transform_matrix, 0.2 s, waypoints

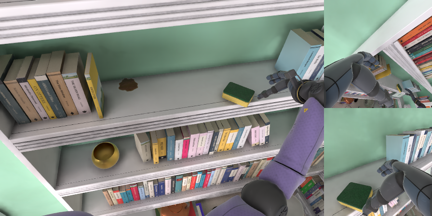R 427 -751 1587, 54 45 -71, 63 -77 -1, 83, tips 17 -11 104, 26 92 107, 7 92 107. L 356 114 1817, -2 -100 -9, -94 -1 33, 83, tips 17 11 104, 26 -92 107, 7 -92 107. Camera -11 -301 2058, 67 -15 -73, -24 -97 -1
right matrix: 0.549 0.635 0.544 0.427 0.446 -0.773 0.452 -0.751 0.707 -0.005 -0.707 1.587; gripper: 0.083; thumb: 0.017 -0.011 0.104; index: 0.026 0.092 0.107; middle: 0.007 0.092 0.107
left matrix: 0.328 -0.944 -0.024 0.356 -0.096 -0.008 -0.995 0.114 0.940 0.329 -0.093 1.817; gripper: 0.083; thumb: 0.017 0.011 0.104; index: 0.026 -0.092 0.107; middle: 0.007 -0.092 0.107

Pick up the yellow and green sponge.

right matrix: 0.546 0.641 0.539 0.434 0.450 -0.767 0.457 -0.740 0.707 -0.007 -0.707 1.580
left matrix: 0.327 -0.945 -0.024 0.356 -0.095 -0.008 -0.995 0.114 0.940 0.328 -0.092 1.817
